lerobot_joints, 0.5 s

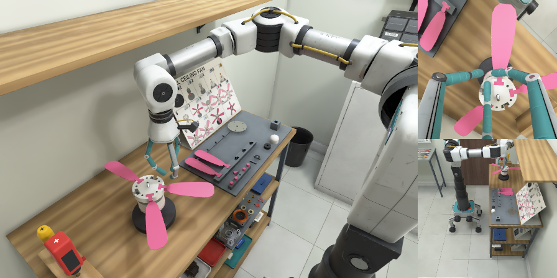R joints 98 9 -105 77 -82 79 148, 527 93 980, 2 -2 -100, -15 99 -3, 18, tips 0 -15 200, 14 8 200, -13 8 200. Torso joints 414. Base. Camera 95 470 1544, 47 -63 -61, -80 -60 0
{"j1.pos": 97.7, "j2.pos": 9.2, "j3.pos": -105.1, "j4.pos": 77.2, "j5.pos": -81.9, "j6.pos": 78.8, "j7.pos": 147.6, "grip.pos": 10, "thumb_x.pos": 0.0, "thumb_y.pos": -15.4, "thumb_z.pos": 199.9, "index_x.pos": 13.6, "index_y.pos": 7.9, "index_z.pos": 199.7, "middle_x.pos": -13.5, "middle_y.pos": 7.5, "middle_z.pos": 199.7, "t1.pos": 414.3, "forward.pos": 0.0, "left.pos": 0.0, "turn_left.pos": 0.0}

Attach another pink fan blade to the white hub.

{"j1.pos": 99.7, "j2.pos": 31.3, "j3.pos": -107.5, "j4.pos": 94.7, "j5.pos": -84.1, "j6.pos": 77.1, "j7.pos": 131.3, "grip.pos": 10, "thumb_x.pos": 0.0, "thumb_y.pos": -14.5, "thumb_z.pos": 199.5, "index_x.pos": 14.3, "index_y.pos": 8.2, "index_z.pos": 199.6, "middle_x.pos": -13.2, "middle_y.pos": 7.1, "middle_z.pos": 199.5, "t1.pos": 413.8, "forward.pos": 0.0, "left.pos": 0.0, "turn_left.pos": 0.0}
